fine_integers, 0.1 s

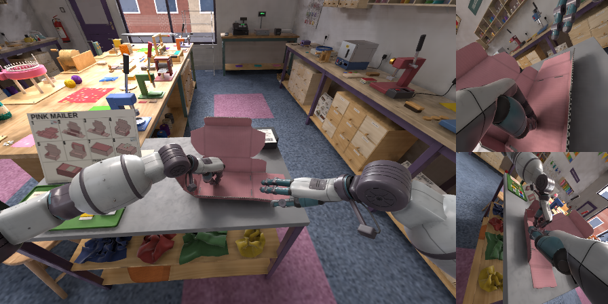R 494 -228 97, 17 -4 -98, 51 86 5, 34, tips 77 126 92, 38 176 122, 6 184 131. L 654 55 23, 13 -5 -99, -60 79 -12, 0, tips 19 -52 151, 25 -64 155, 9 -55 79. Base. Head 0 42. Camera 192 0 604, 75 0 -67, 0 -100 0
49441,-22831,9664,7989,28542,95,3404,7705,12563,9178,3770,17575,12163,613,18440,13114,65365,5454,2303,-9707,28685,-1407,0,1936,-5243,15150,2504,-6428,15501,855,-5548,7887,0,0,0,-4,7330

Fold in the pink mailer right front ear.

49767,-22864,9528,7996,28570,79,1189,7365,11581,10372,3919,15892,13594,612,12008,14954,65620,5435,333,-9729,28719,-1440,39,2562,-8183,13771,3166,-3109,13795,855,-5550,7876,-2,-2,5,-14,7328
